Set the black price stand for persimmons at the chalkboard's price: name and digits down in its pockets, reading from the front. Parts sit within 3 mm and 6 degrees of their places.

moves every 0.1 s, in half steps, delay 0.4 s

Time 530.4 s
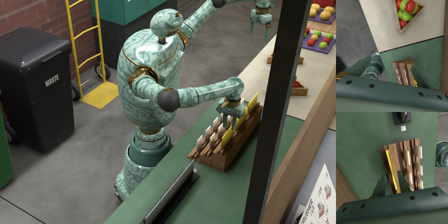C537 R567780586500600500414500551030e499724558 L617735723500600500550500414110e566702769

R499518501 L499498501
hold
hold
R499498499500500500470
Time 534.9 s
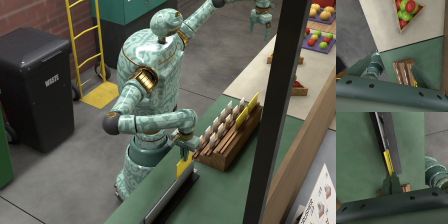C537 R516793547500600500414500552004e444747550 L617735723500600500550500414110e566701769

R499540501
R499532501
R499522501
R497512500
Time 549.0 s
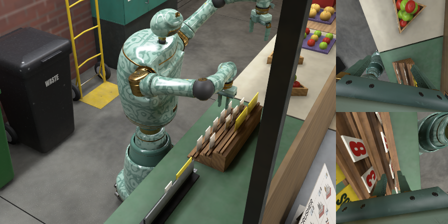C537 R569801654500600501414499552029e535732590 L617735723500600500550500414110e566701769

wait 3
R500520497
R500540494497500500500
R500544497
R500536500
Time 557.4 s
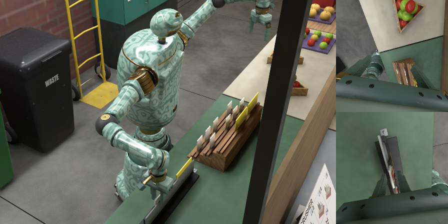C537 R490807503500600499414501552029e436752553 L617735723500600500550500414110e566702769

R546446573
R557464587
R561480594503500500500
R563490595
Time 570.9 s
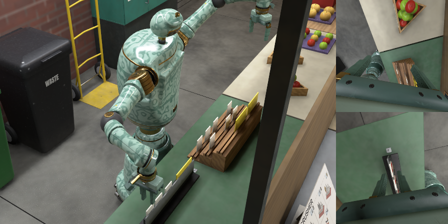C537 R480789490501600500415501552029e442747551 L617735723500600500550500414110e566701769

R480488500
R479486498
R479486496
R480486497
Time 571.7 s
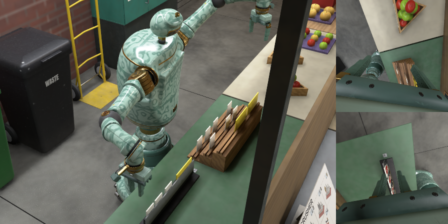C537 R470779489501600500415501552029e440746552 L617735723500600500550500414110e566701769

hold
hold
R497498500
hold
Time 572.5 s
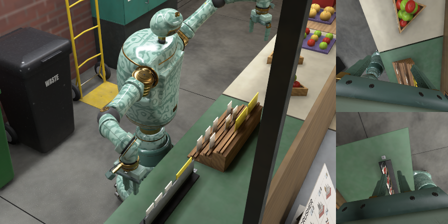C537 R466777488501600500414501552029e439742552 L617735723500600500551500414110e566701769

hold
hold
hold
hold
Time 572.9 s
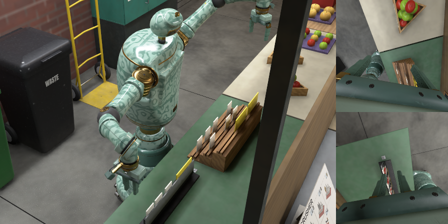C537 R466777488501600500415500552029e439742552 L617735723500600500550500414110e566701769

hold
hold
hold
hold
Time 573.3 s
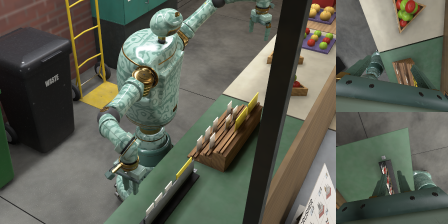C537 R466777488501600500415500552029e439742552 L617735723500600500550500414110e566701769

done
